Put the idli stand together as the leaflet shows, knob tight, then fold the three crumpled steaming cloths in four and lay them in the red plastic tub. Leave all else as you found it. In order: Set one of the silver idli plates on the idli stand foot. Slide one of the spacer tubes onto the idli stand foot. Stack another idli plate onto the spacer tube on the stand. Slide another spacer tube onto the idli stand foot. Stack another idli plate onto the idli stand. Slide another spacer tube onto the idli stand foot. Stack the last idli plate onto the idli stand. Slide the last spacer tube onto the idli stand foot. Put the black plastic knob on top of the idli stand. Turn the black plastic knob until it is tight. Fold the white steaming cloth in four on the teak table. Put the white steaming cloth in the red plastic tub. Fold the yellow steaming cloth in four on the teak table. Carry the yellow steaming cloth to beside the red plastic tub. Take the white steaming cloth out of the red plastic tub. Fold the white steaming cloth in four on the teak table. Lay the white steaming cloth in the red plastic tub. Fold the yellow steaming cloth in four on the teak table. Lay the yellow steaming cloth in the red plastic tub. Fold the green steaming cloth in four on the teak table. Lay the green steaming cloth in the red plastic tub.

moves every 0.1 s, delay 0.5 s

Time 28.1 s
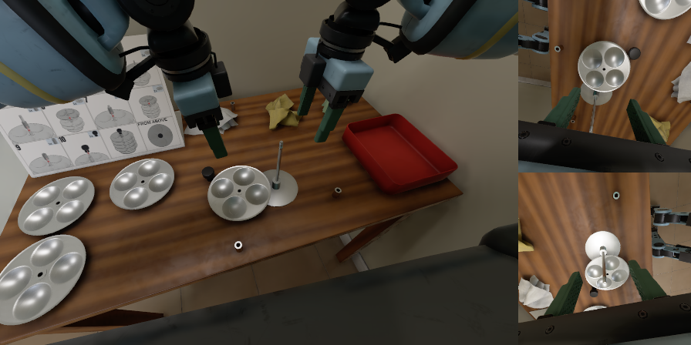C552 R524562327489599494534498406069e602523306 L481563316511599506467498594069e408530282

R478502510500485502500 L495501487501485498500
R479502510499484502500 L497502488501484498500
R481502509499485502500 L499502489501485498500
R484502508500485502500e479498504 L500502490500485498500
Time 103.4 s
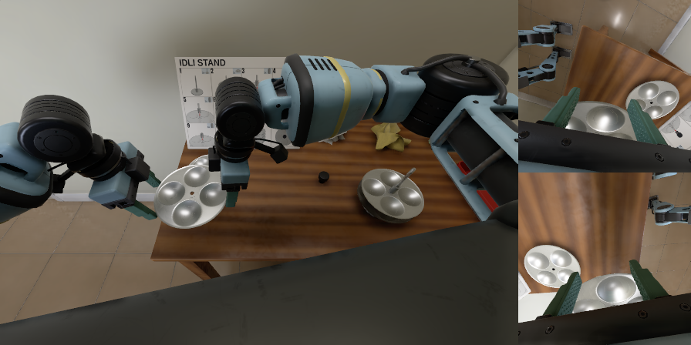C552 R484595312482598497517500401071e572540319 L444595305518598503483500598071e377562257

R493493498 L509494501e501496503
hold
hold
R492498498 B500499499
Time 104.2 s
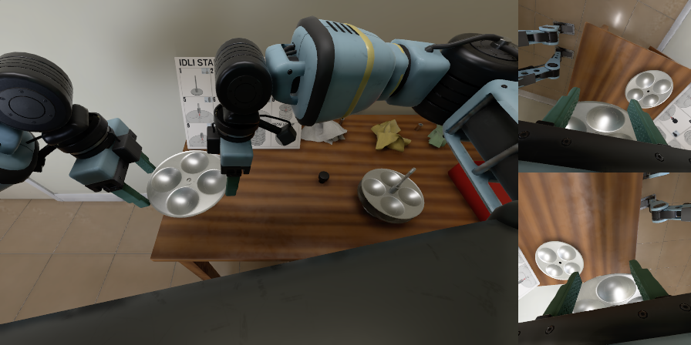C552 R485585312482598497515500401071e573535319 L446585306518598503484500599071e378557261

B503473469
B503469465
B504467463
B504467463
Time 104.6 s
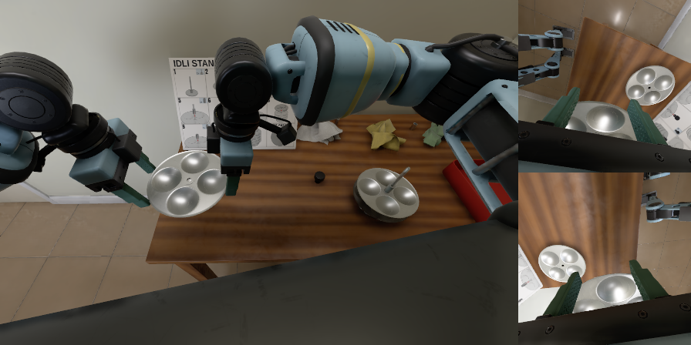C552 R486585312482598497515500401071e574535319 L446585306519598503484500599071e379557261

B503468464
B503471468
B503476472
B502481478
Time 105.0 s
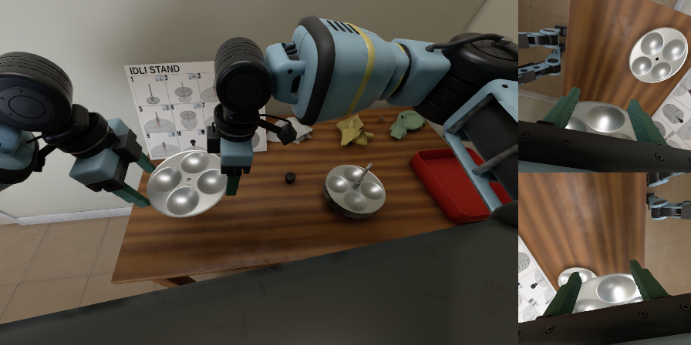C552 R486585312482598497515500401071e573535319 L446585306518598503484500599071e378557261

B501488486
B501494494
hold
hold
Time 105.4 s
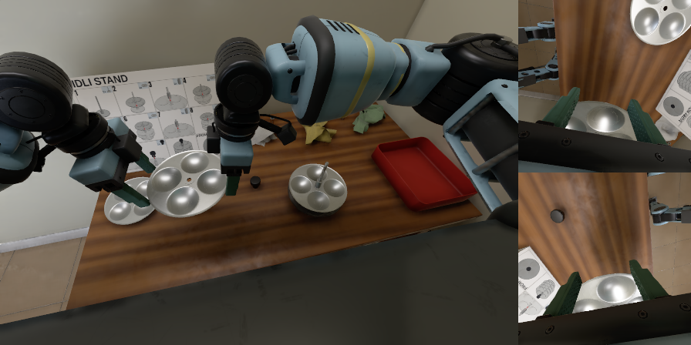C552 R485585312481598497515500401071e573535319 L445585306518598503484500599071e377557261

hold
hold
hold
hold
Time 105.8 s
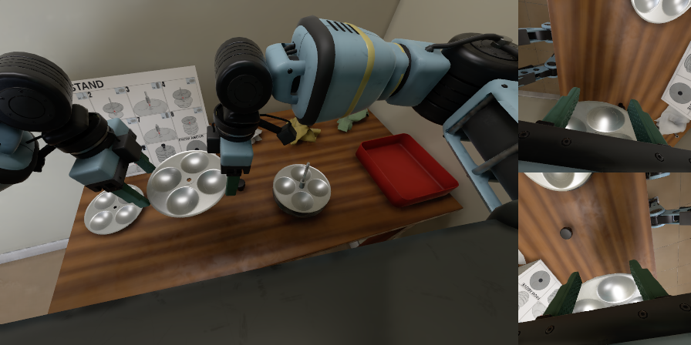C552 R485585312481598497515500401071e573535319 L445585306518598503484500599071e378557261

hold
R499499500 L516500503
R508499502 L524500505
R514499503 L531499507
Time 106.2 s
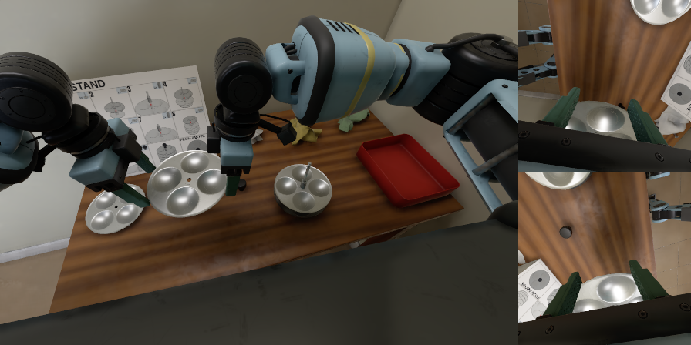C552 R486585312482598497515500401071e573535319 L446585306518598503484500599071e378557261

R518499504 L534499508
R520498505 L536499508
R520498505 L537499509501500497500
R520499505 L536499509
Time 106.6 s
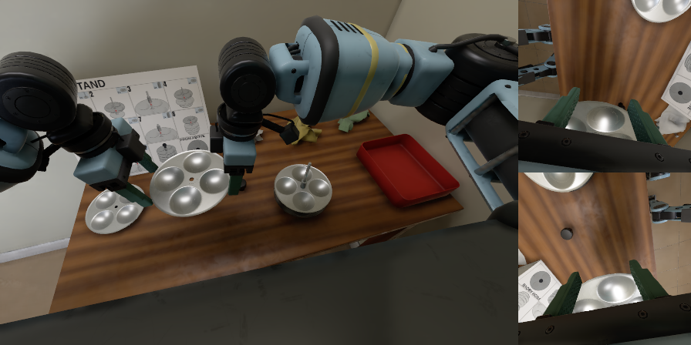C552 R489585313482598497515500401071e577536319 L449585307518598503484500599071e380558263

R519499505 L536499508
R518499504 L535499508
R518500504e522500491 L534499508
R517500504 L533500508
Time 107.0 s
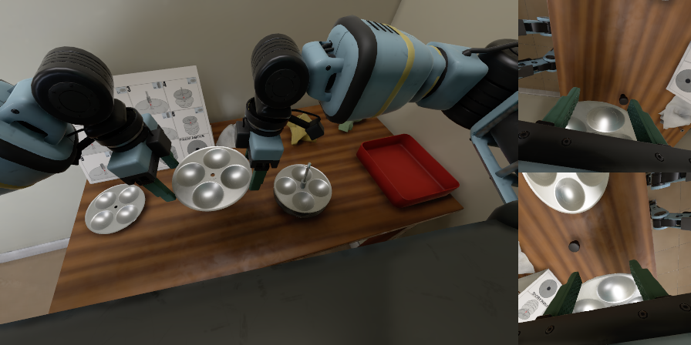C552 R500585316482598497515500401071e588537317 L460585310518598503484500599071e388558272

R517499504 L533500508
R516499504 L532499507
R515500504 L531499507
R514500503 L530499507
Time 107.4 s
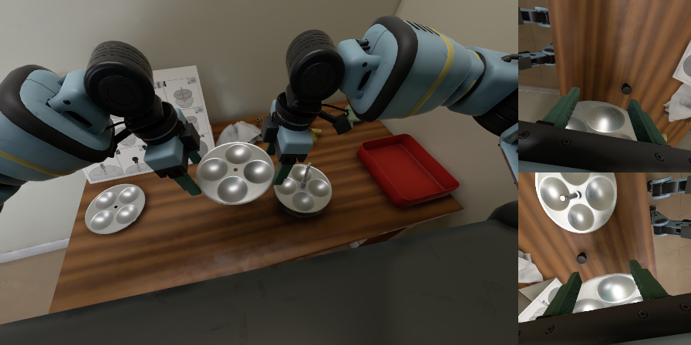C552 R512585319481598497515500401071e599537313 L472585313518598502485500599072e398558279

R513500503 L529499507
R513500503 L529499507
R512500503 L528499507
R511500503 L528499507
